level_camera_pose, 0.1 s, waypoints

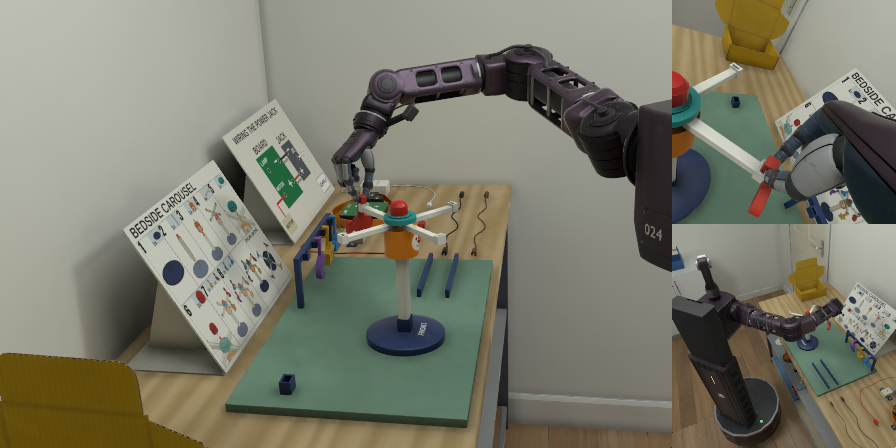R 10 476 1488, 8 98 -20, -83 -4 -55, 2, tips 13 28 104, 13 49 106, 5 37 57, -8 34 51, -18 34 46. Base. Camera 730, -2 34 94, 100 7 0
R502619622508598480417496445002t500500500i500500500m500500500r500500500l500500500 B500500500

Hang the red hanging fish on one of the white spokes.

R502619622508598480416496446000
